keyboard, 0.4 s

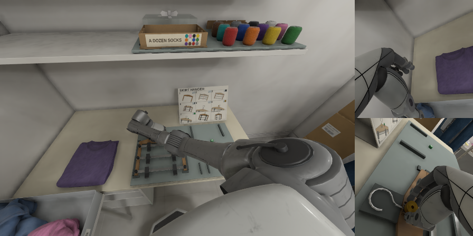R -122 730 527, -1 100 0, 100 1 -8, 18, tips 16 32 134, 26 67 135, 6 66 135, -11 47 60. L -603 364 93, 0 100 0, 48 0 -88, 104, tips 9 10 133, 25 -112 135, 6 -113 135, -11 -113 131. Base. Head -29 46. Camera 1535, 0 72 70, 100 0 0

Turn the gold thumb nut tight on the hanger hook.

R> a1 f1 e15 x15 thumb 0 1 -1
